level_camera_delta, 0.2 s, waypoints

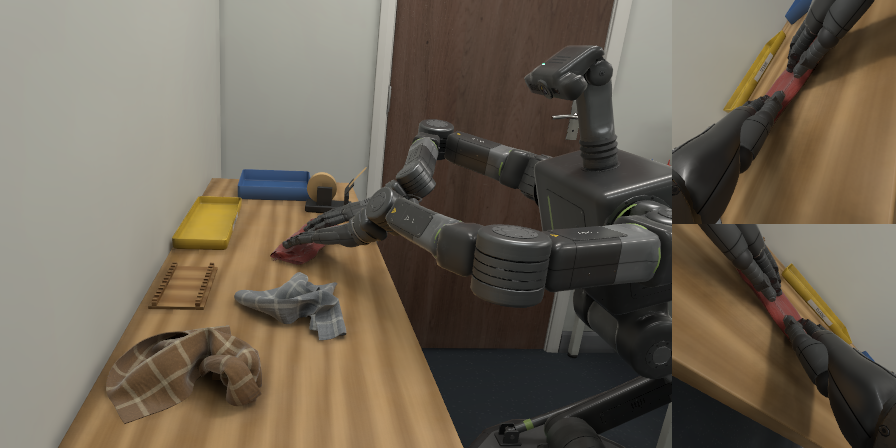R 54 454 1191, -23 97 9, -97 -22 -10, 29, tips 55 104 74, 27 143 97, 5 152 102, -18 145 98, -40 123 85. L 4 453 1034, -23 97 6, 74 21 -64, 29, tips 56 -104 74, 26 -144 97, 4 -153 101, -17 -145 97, -40 -123 85. Base. Camera 1231, 2 32 95, 100 -6 0

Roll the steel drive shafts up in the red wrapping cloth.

R498501501500500499499t500500500i501499501m500498503r500500500l500500500 L497500501500500500499t499500500i500501501m500500501r499500500l500499500 B500500500
